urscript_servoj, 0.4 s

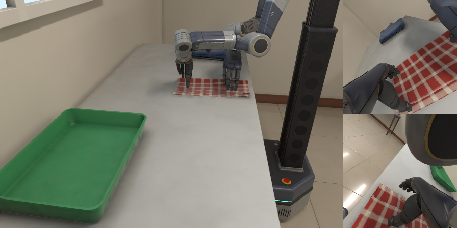R joints -57 23 -8 70 20 -58 -28, 258 260 47, 0 2 -100, 4 100 2, 88, tips 15 -5 124, 21 99 125, 4 99 125, -12 99 121, -28 99 105. L joints 31 29 -15 63 43 -101 -100, 462 254 49, -3 -1 -100, -6 100 -1, 86, tips 15 4 125, 21 -96 126, 4 -98 126, -13 -97 121, -28 -98 106. Torso joints 660. Base. Camera 341 1494 531, 14 -87 -47, -99 -16 0
servoj([-0.9892, 0.4026, -0.1366, 1.2220, 0.3534, -1.0147, -0.4952]) # right
rq_move(21) # right
set_thumb([0.015, -0.005, 0.124]) # right
set_index([0.021, 0.099, 0.125]) # right
set_middle([0.004, 0.099, 0.125]) # right
set_ring([-0.012, 0.099, 0.121]) # right
set_little([-0.028, 0.099, 0.105]) # right
servoj([0.5346, 0.5090, -0.2538, 1.0976, 0.7573, -1.7636, -1.7449]) # left
rq_move(27) # left
set_thumb([0.015, 0.004, 0.125]) # left
set_index([0.021, -0.096, 0.126]) # left
set_middle([0.004, -0.098, 0.126]) # left
set_ring([-0.013, -0.097, 0.121]) # left
set_little([-0.028, -0.098, 0.106]) # left
set_torso([0.660])
set_base([0.000, 0.000, 0.0000])

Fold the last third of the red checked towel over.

servoj([-0.9717, 0.3693, -0.1352, 1.2627, 0.3642, -1.0305, -0.5210]) # right
rq_move(87) # right
set_thumb([0.015, 0.009, 0.124]) # right
set_index([0.021, 0.085, 0.125]) # right
set_middle([0.004, 0.086, 0.125]) # right
set_ring([-0.012, 0.086, 0.121]) # right
set_little([-0.028, 0.094, 0.108]) # right
servoj([0.5198, 0.4979, -0.2570, 1.1032, 0.7574, -1.7488, -1.7335]) # left
rq_move(85) # left
set_thumb([0.015, -0.007, 0.125]) # left
set_index([0.021, -0.085, 0.126]) # left
set_middle([0.004, -0.085, 0.126]) # left
set_ring([-0.013, -0.084, 0.121]) # left
set_little([-0.028, -0.089, 0.109]) # left
set_base([0.000, 0.000, -0.0001])
